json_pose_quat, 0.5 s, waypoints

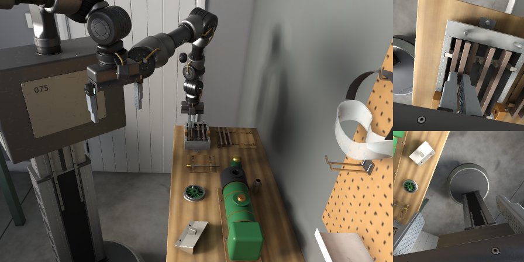R 311 59 494, 0 0 -100, 0 -100 0, 110. L -54 636 66, 3 -3 -100, 63 78 0, 6. Base. Camera 944 -251 875, -62 57 -53, 65 76 6
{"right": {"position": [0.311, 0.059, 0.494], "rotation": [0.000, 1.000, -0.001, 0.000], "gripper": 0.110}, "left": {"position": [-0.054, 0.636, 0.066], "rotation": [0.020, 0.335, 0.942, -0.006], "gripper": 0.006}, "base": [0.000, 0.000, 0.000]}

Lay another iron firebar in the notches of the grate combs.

{"left": {"position": [-0.053, 0.636, 0.060], "rotation": [0.004, 0.335, 0.942, 0.000], "gripper": 0.000}}
